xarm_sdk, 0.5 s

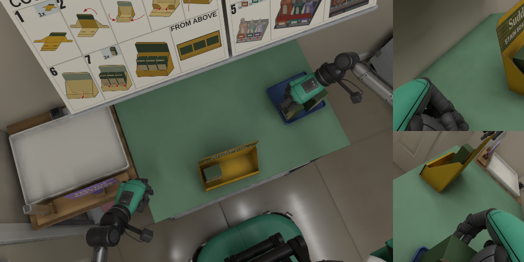R 529 -278 93, 1 5 -100, -3 100 5, 54, tips 15 12 124, 23 81 125, 6 81 125, -10 40 66, -21 39 59. L 459 260 120, -4 -30 -95, -83 55 -14, 0, tips 21 -44 80, 18 -47 124, 6 -44 74, -10 -40 66, -23 -39 60. Base. Camera 327 168 1134, 24 -11 -97, -42 -91 0
right.set_servo_cartesian([529.4, -277.6, 92.6, 176.9, 0.6, -178.5])
right.set_gripper_position(478)
right.move_thumb(14.7, 12.4, 124.1)
right.move_index(23.4, 81.3, 125.4)
right.move_middle(6.2, 81.5, 125.0)
right.move_ring(-9.7, 40.3, 65.9)
right.move_little(-21.4, 39.3, 59.3)
left.set_servo_cartesian([459.5, 259.7, 120.4, -171.7, -15.4, -125.8])
left.set_gripper_position(0)
left.move_thumb(20.9, -43.7, 80.4)
left.move_index(17.7, -46.6, 124.2)
left.move_middle(6.2, -43.7, 74.3)
left.move_ring(-10.1, -39.9, 66.5)
left.move_little(-22.7, -38.7, 59.8)
base.move(0.0, 0.0, 0.0)

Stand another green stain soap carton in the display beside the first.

right.set_servo_cartesian([529.5, -277.7, 92.8, 176.9, 0.7, -178.5])
right.set_gripper_position(341)
right.move_thumb(14.8, 20.1, 124.2)
right.move_index(23.4, 72.2, 125.5)
right.move_middle(6.2, 72.9, 125.0)
right.move_ring(-9.7, 40.3, 65.8)
right.move_little(-21.3, 39.2, 59.6)
left.set_servo_cartesian([459.5, 259.7, 120.3, -171.7, -15.3, -125.8])
left.move_thumb(21.2, -44.1, 80.6)
left.move_index(16.9, -46.4, 124.0)
left.move_middle(6.2, -43.5, 74.4)
left.move_ring(-10.1, -39.9, 66.4)
left.move_little(-23.1, -37.9, 60.3)
